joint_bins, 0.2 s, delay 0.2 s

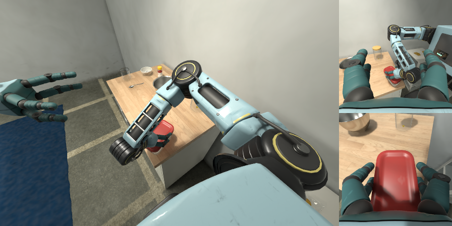R joints 94 14 -120 114 -109 115 83, 392 -174 107, 31 -74 -59, -94 -34 -6, 86, tips 19 -51 131, 19 51 131, -19 54 131, -19 -54 131. L joints 54 24 -23 87 -54 90 -139, 452 45 403, -35 -93 -9, -94 35 2, 112, tips 19 66 131, 19 -66 131, -19 -66 131, -19 66 131. Torso joints 799. Camera 119 -43 587, 54 -38 -75, -57 -82 0

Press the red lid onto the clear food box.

130 125 124 127 130 124 130 197 128 128 128 128 128 128 128 127 128 128 129 127 129 128 128 128 128 128 129 255 128 128 128 128 128 128 128 128 128 128 128 128 127
